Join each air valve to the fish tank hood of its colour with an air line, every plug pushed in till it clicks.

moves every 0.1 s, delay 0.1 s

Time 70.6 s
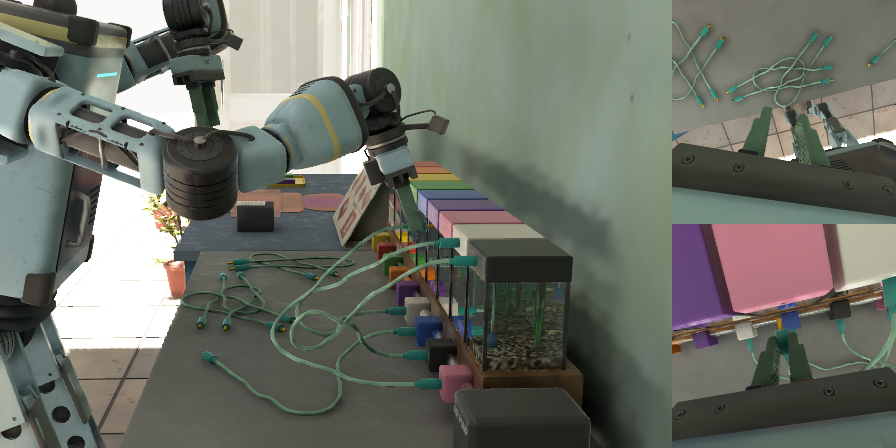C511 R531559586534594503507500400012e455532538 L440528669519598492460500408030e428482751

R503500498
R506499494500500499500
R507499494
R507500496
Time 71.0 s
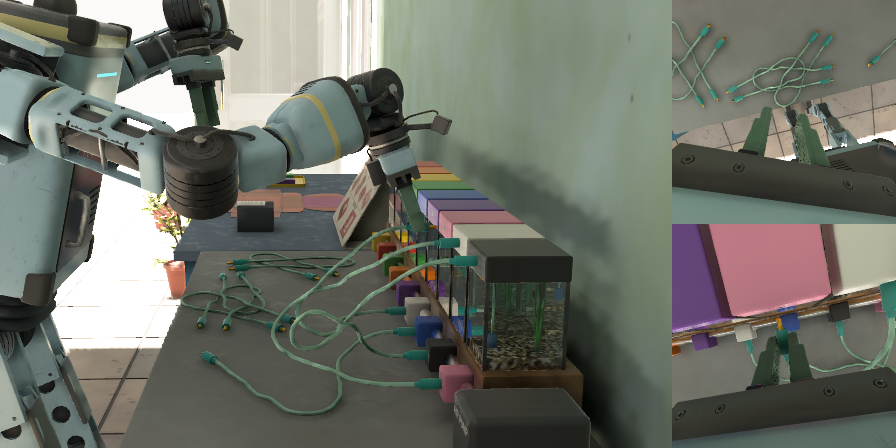C511 R532559585534594503507500400012e456532538 L440528669519598492460500408030e428482751

R506500500
R506500501
R507500501
R508500500500501499500
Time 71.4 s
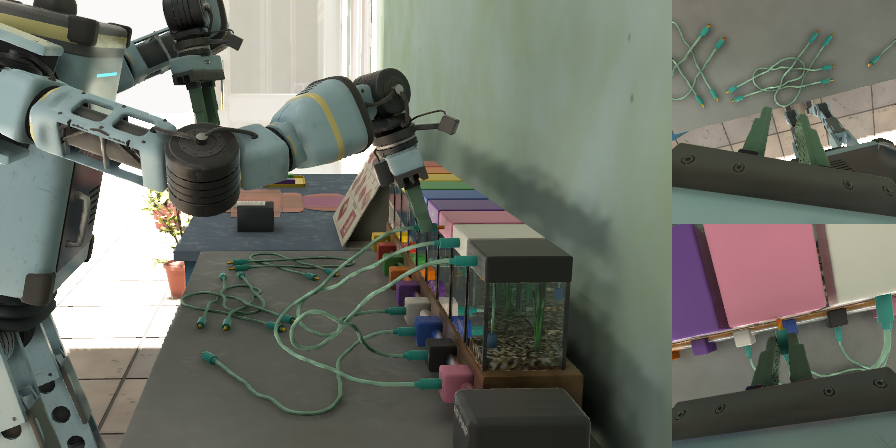C511 R535559585534594503507500400012e457531540 L440528669519598492460500408030e428482751

R506500500
R504500500500500499500
Re501496498
hold
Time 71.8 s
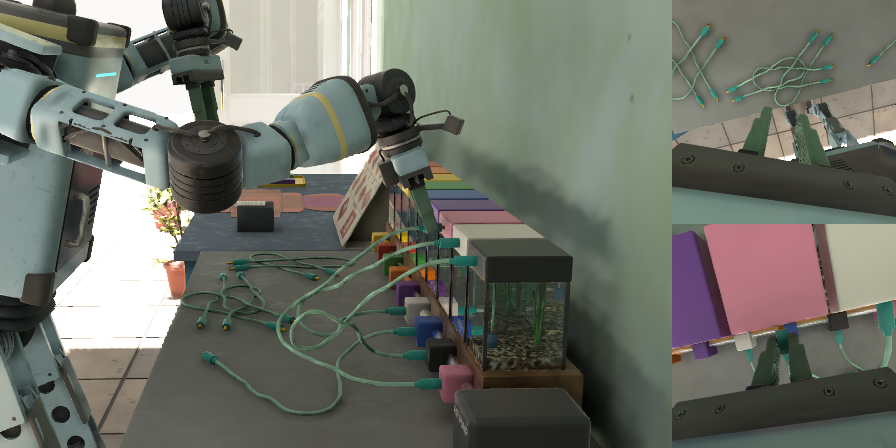C511 R537559585535594503507500400012e457530541 L439528669519598492460500408030e428482751

hold
R503500500
R509499500
R514499501500500498500
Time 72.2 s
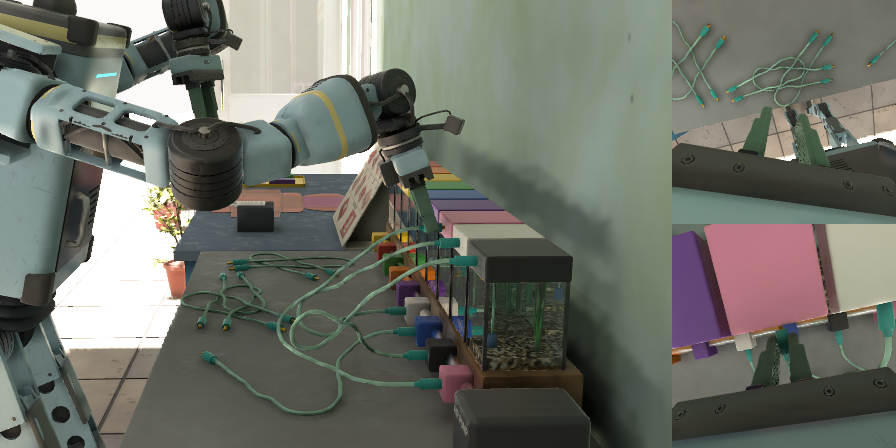C511 R537559585534594503507500400012e458529541 L439528669519598492460500408030e428482751

R515499501500500494500
R517499501501500491500
R518499501501500493500
R517499501500501496500
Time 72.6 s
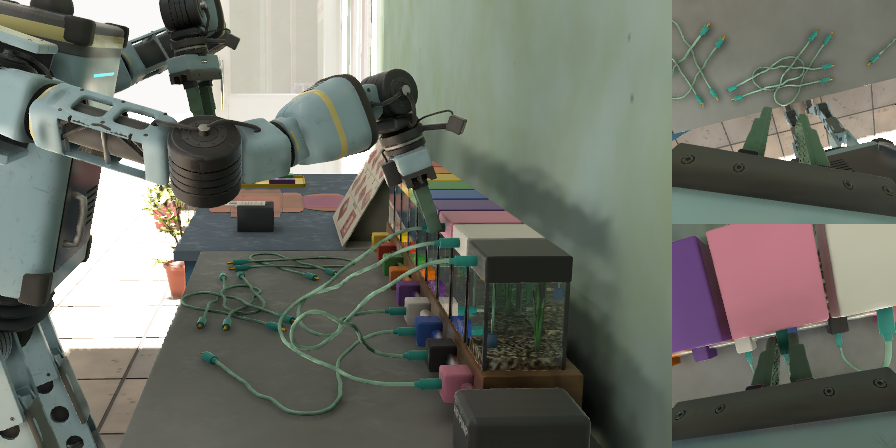C511 R538559585536593502507500400012e458529542 L438527669520598492460500408030e428482751

R513499500500501496500
R509499500501500496500
hold
R509499501
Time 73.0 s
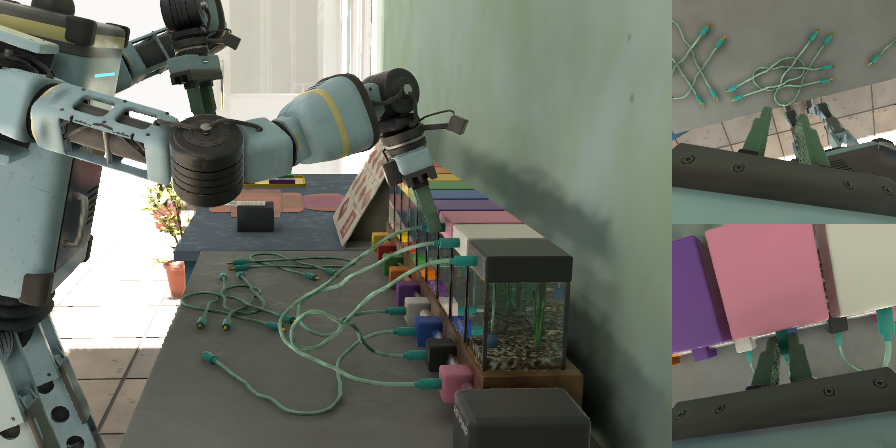C511 R538559585534594502507500400012e458529542 L439528669519598492460500408030e428482751

hold
hold
R505500500500500498500 L504509505500493501500
R501500500500500499518 L505518510500484502500
R501500500500500500500 L505526515500476502500
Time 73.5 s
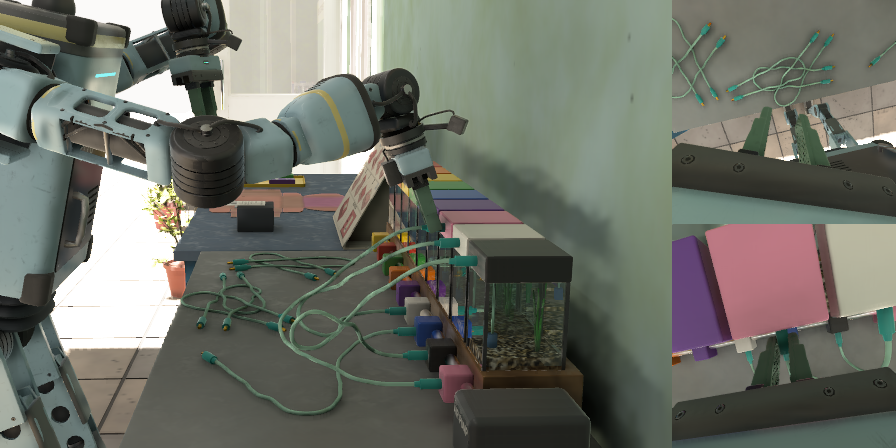C511 R538559585534594502507500400013e458529542 L440530670519598494467500406030e428484752

R499499500 L505531519500471502500
R492487500 L504534520500468502500
R483475500 L505535520500467503500e496515508
R468469503500496501500 L505535521500467503500
